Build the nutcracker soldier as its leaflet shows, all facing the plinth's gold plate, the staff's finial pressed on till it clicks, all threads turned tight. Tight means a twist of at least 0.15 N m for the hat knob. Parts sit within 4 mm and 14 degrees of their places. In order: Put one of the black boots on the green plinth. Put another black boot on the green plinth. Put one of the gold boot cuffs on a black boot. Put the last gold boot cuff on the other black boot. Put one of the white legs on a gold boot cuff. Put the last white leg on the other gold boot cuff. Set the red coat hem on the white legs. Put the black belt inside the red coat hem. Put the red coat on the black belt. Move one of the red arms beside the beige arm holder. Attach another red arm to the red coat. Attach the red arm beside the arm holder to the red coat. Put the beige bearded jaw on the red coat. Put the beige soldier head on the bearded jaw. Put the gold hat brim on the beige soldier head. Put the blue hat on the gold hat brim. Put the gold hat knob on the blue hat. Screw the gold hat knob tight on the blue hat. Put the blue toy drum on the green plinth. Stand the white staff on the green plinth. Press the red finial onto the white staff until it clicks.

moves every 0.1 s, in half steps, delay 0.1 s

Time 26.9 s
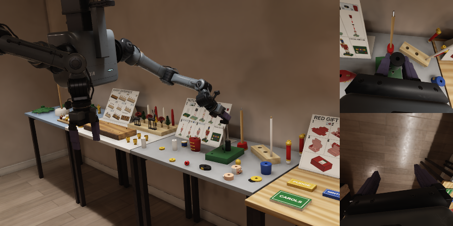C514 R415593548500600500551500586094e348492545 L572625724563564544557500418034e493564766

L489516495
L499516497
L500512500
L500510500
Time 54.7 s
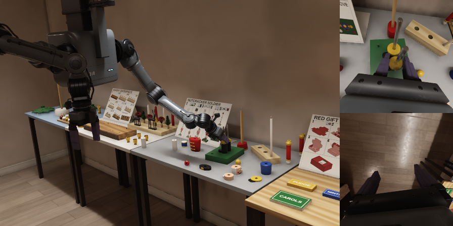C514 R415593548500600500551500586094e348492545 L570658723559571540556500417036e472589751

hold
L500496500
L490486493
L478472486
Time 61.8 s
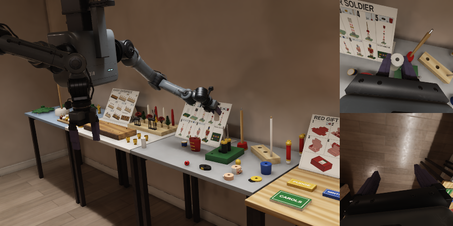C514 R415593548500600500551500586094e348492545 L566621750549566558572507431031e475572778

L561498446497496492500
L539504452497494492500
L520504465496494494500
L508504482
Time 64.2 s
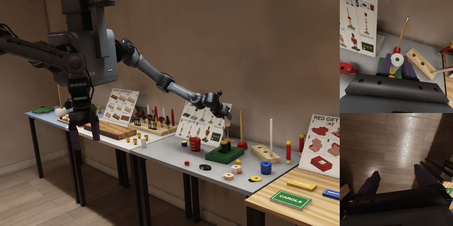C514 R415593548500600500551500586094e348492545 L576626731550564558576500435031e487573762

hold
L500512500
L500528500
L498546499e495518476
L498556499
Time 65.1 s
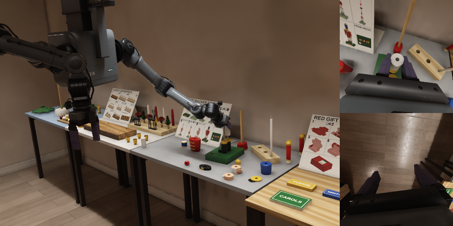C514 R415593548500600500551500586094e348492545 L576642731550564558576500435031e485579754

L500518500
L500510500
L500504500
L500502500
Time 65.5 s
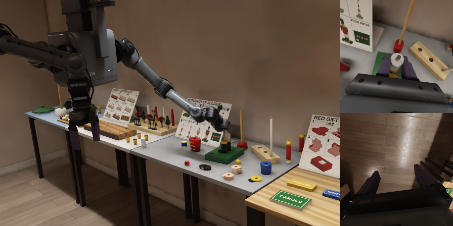C514 R415593548500600500551500586094e348492545 L576646731550564558576500435031e484580752

hold
hold
L500502500500500500515
hold
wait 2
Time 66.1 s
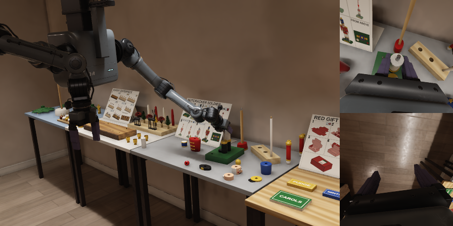C514 R415593548500600500551500586094e348492545 L576647731550564558576500435033e484580752

hold
hold
L495494496
L487484485
L477470472
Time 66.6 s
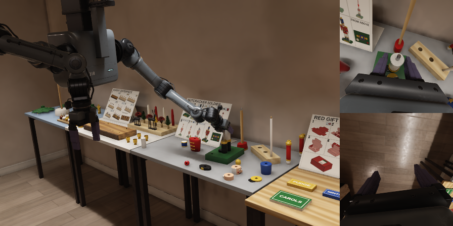C514 R415593548500600500551500586094e348492545 L576647731550564558576500435046e484580752

L468456459
L463460455497502503500
L464478458492508507500
L458492470491510511500
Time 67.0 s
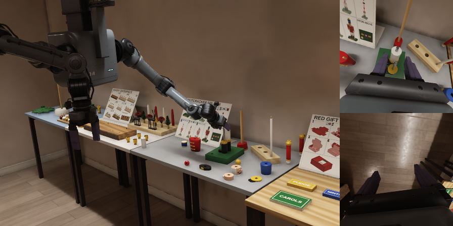C514 R415593548500600500551500586094e348492545 L569638722551565557575499434046e486577755

L446498483488508512500
L431502498489506510500
L416506515490504508500
L407508531493500506505
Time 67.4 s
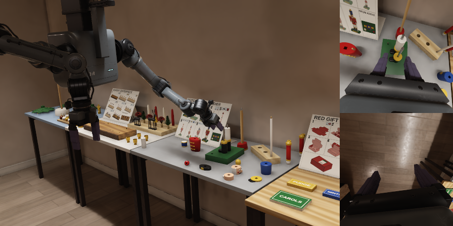C514 R415593548500600500551500586094e348492545 L559637718549573548571499429046e480580762

L405506541497496503500
L407506546497494501509e483466562
L407508550497494501500e491460559
L408510553498492499500e494454557
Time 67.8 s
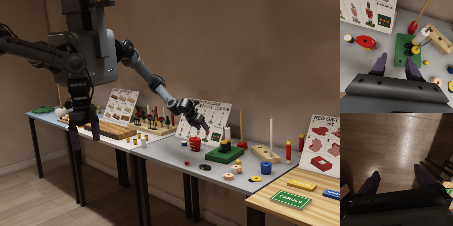C514 R415593548500600500551500586094e348492545 L536639726546577545572498430055e473575776

L410510554501490498500
L413508557501490498500
L415510558501490498500
L412510559503488499500
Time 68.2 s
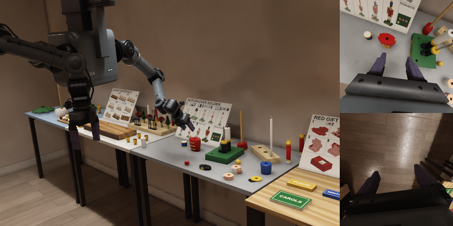C514 R415593548500600500551500586094e348492545 L516641737544577547576496435055e472564788

L414510560503488497500
L416512561503488497500
L416512561503488497500
L415514563503488497500
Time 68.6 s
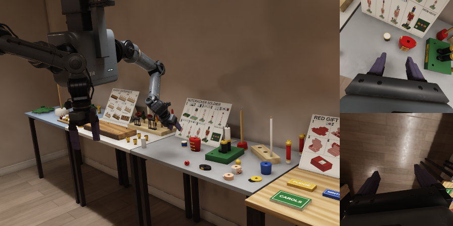C514 R415593548500600500551500586094e348492545 L496643751541575552581496441055e474553795

L417514563503488497500
L417516563505486498500
L417516563505486498500
L416518565505486498500
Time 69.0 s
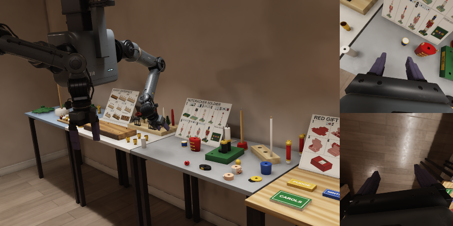C514 R415593548500600500551500586094e348492545 L480646763539572557585495448055e474547797

L418518566507486499500e496506500
L420522567506484501500e492516499
L420526565506484501500e482522501
L425526565509486500500
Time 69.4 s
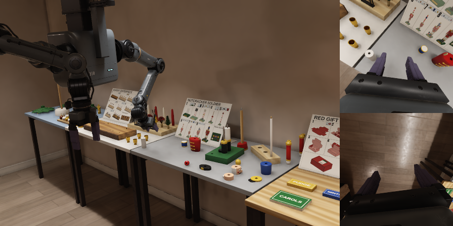C514 R415593548500600500551500586094e348492545 L459650779532569565591496458055e473549797

L434528560508486501500
L448526547505488502500
L466518533505492502500
L484510517
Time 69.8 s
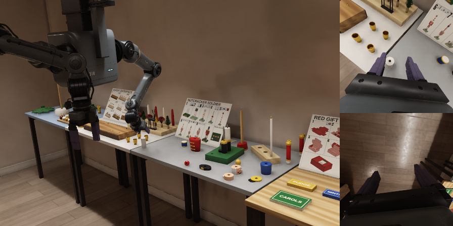C514 R415593548500600500551500586094e348492545 L445657792525565572595499468055e467554798

hold
hold
hold
hold
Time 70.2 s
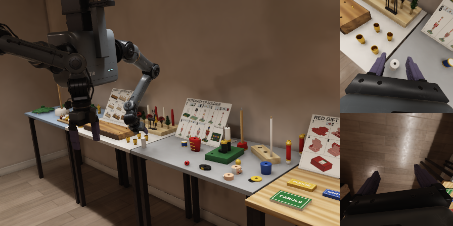C514 R415593548500600500551500586094e348492545 L442658794524564573595500469055e465555799

L502514501
L501530503
L501550503500498500500
L503564503
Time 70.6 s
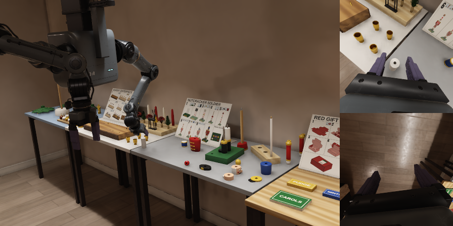C514 R415593548500600500551500586094e348492545 L443662794523564573595500469055e463557799

L502562505
L502552505
L502536505
L501524503
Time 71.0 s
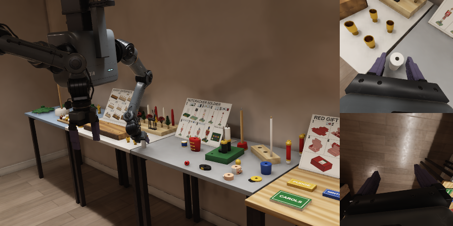C514 R415593548500600500551500586094e348492545 L443675795523564573595500470055e453565797

hold
L500502500
L502500501500500500460
L502500501500500500460
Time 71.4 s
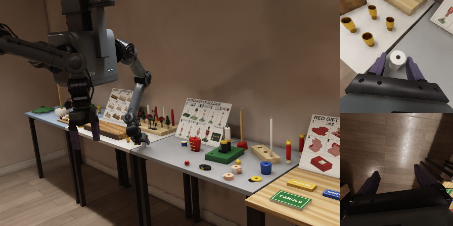C514 R415593548500600500551500586094e348492545 L443677796523564573595500470055e451566796

L500500500500500500460
L500500500500500500460
L500500500500500500462
hold
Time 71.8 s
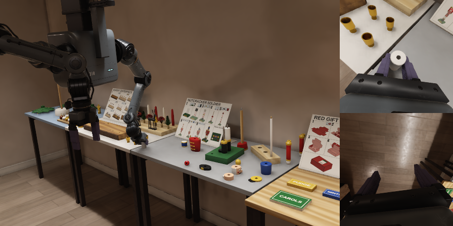C514 R415593548500600500551500586094e348492545 L443677796523564573595500470034e451566796

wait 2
L501482498
L503462497500502500500
L520446494500504500500
L537438486500506500500
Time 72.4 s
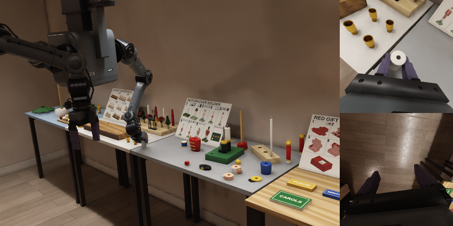C514 R415593548500600500551500586094e348492545 L443675795523564573595500470034e454564797

L559438476500510500500
L576442468500512500500
L586444464500514500500
L589446463500514500500
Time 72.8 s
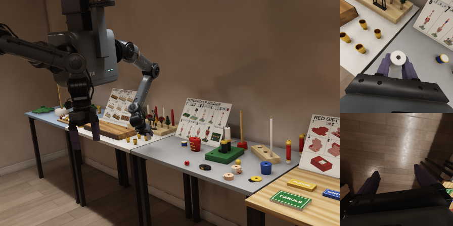C514 R415593548500600500551500586094e348492545 L456660790528565571593500463034e466554799

L591448464503514499500
L592452462501516498500
L592454460500516500500
L593454458500514500500
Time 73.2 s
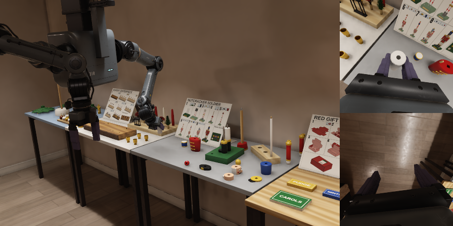C514 R415593548500600500551500586094e348492545 L476648782536564567588500453034e472544800

L590456459501514498500
L596458457501514498500
L598460458500514500500
L594462457500514500500
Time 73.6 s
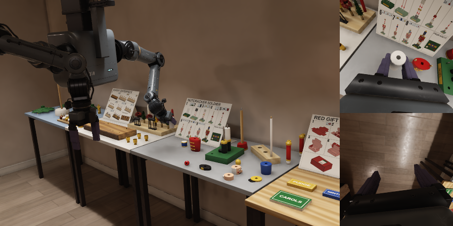C514 R415593548500600500551500586094e348492545 L494639775543564564583500444034e474540800

L594464457501514498500e509512489
L597466456501514498500e510520487
L597468454501514498500
L597468456500514500500
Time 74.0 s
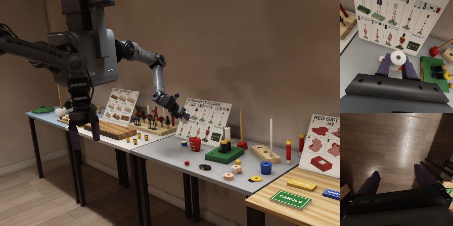C514 R415593548500600500551500586094e348492545 L518630764550564559576500435034e475544798

L597470454500514500500
L596474451501514498500
L595476449501514498500
L595478449501514498500
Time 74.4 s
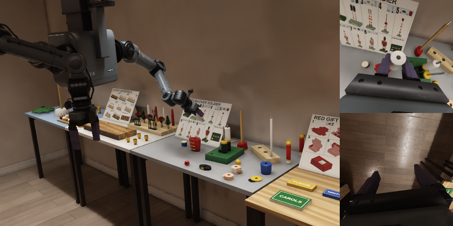C514 R415593548500600500551500586094e348493545 L537624755554564554570500429034e474554794

L594482446500514500500
L595486444498514499500
L590494442498512499500
L583500441501512498500
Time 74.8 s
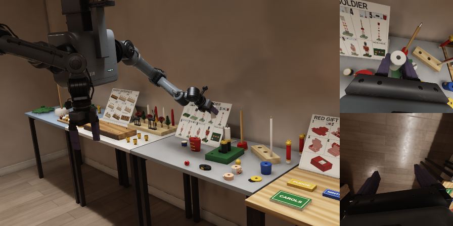C514 R415593548500600500551500586094e348492545 L561619742560564548562500422034e475568783

L567510443500510500500e522534431
L546520451e517530438
L522528461e513516457
L504524476500502500500
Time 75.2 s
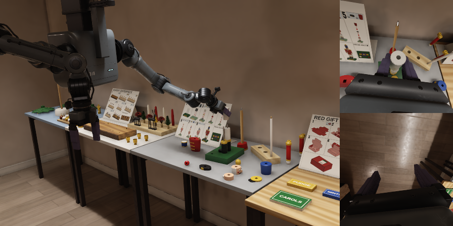C514 R415593548500600500551500586094e348492545 L576621731563564544557500418034e480576768

L499514488
hold
hold
hold
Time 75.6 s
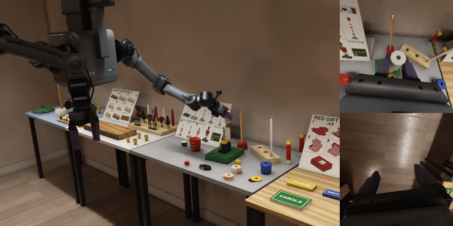C514 R415593548500600500551500586094e348492545 L577624727563564544557500418034e481577765

hold
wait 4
L490502493
L478504486
L471504482498500499500
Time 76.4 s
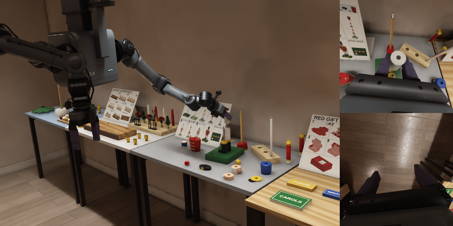C514 R415593548500600500551500586094e348492545 L575625726563564544556500417034e481577765

L471506482
L480510487
L492514494
L498516499
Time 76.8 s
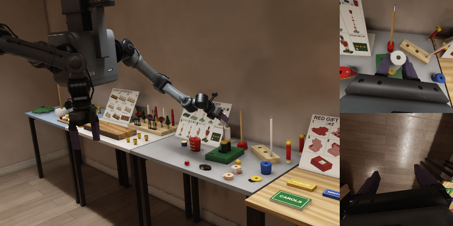C514 R415593548500600500551500586094e348492545 L570627723563564543557499418034e482575767

L498514499
L499510497
L500508500
L502504501
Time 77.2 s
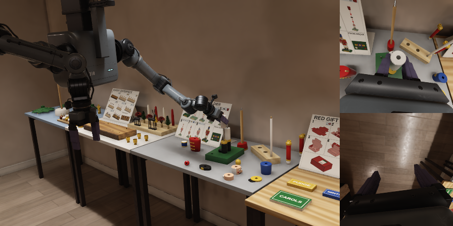C514 R415593548500600500551500586094e348492545 L570629723563564543557500418034e482576766

hold
L500500500
hold
L500502500
L500512500
L500526500
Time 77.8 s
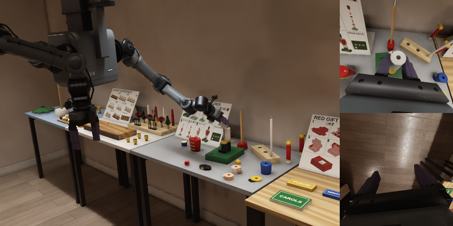C514 R415593548500600500551500586094e348492545 L570630723563564543557499418034e482576765

L500544500
L500556500
L499560502e484526473
L499558502
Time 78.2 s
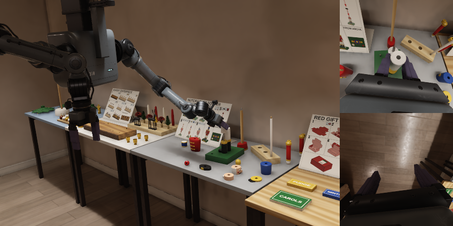C514 R415593548500600500551500586094e348492545 L570639723563564543557499418034e480580762

L500544500
L500528500
L502518501
L502512501
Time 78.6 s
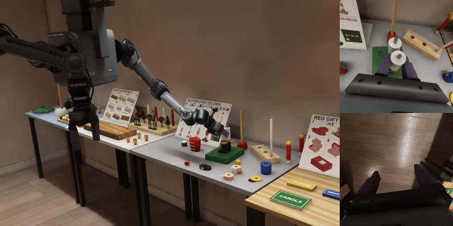C514 R415593548500600500551500586094e348492545 L570649723563564543557499418034e477583757

hold
hold
L499502502500500500512
hold
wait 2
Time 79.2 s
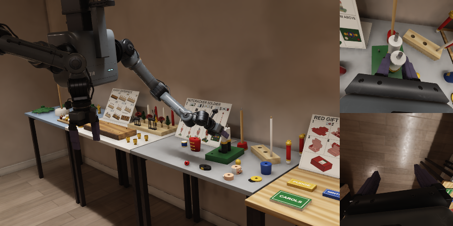C514 R415593548500600500551500586094e348492545 L570650723564564543557499418034e477584757

hold
hold
L499496497
L489486491
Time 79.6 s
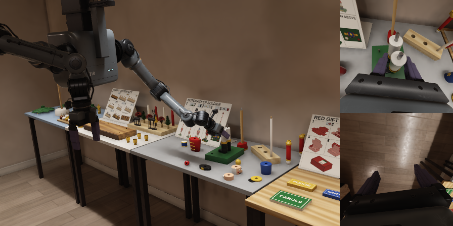C514 R415593548500600500551500586094e348492545 L570651723563564543557499418046e477584757

L477474483
L464460473
L457450470
L469446482
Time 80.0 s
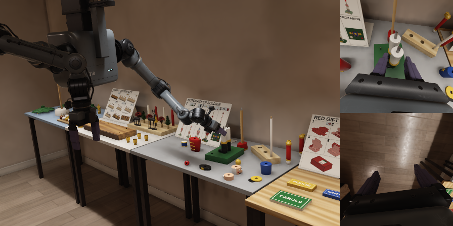C514 R415593548500600500551500586094e348492545 L565645719564564543556499417046e479581759

L491444496502500501503
L517446516
L538448532500500500504
L556456551
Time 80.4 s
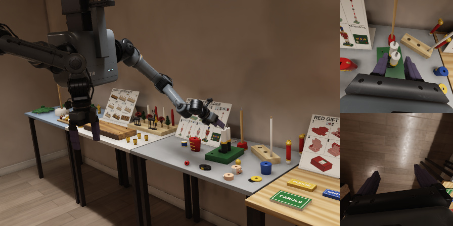C514 R415593548500600500551500586094e348492545 L563632719564564543556500417046e484574764

L569464566501498498500
L577480574503496497500e476522494
L578494575e483524479
L573510568501496498500e492520474
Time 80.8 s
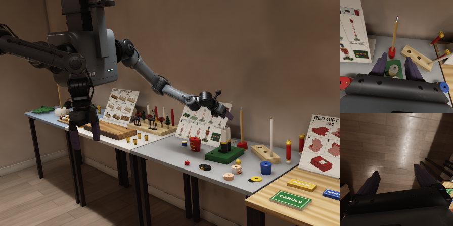C514 R415593548500600500551500586094e348492545 L577625732564563544557500418050e479578766

L564520562502494496500e506512472
L545522542502494496500
L525516522
L512510508
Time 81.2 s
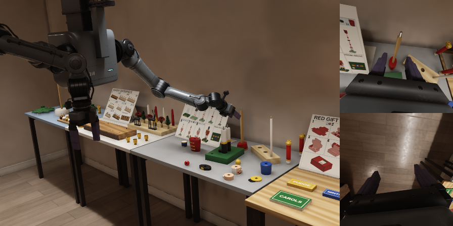C514 R415593548500600500551500586094e348492545 L591629746562562548561500421050e479581761

hold
hold
L500500500
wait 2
L506506505500498500500
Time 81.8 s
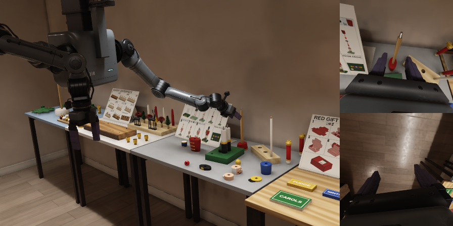C514 R415593548500600500551500586094e348492545 L591630746563562548561500421050e479581760

L517514512500496500500
L529524519500496500500
L533532528500496500500
L532532527500496500500
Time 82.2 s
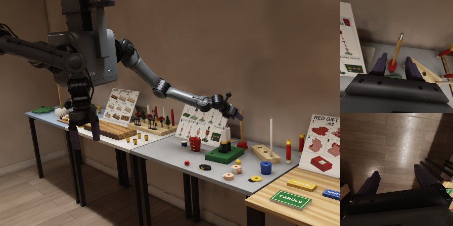C514 R415593548500600500551500586094e348492545 L595633749561561549563500422050e482581756

L528528521
L522520514
L513512510
L506506507
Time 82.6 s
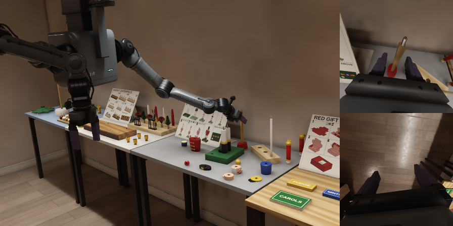C514 R415593548500600500551500586094e348492545 L601639754560561551564500423050e486579750

hold
L500500500
L500500500500500500460
L500500500500500500460
L500500500500500500460
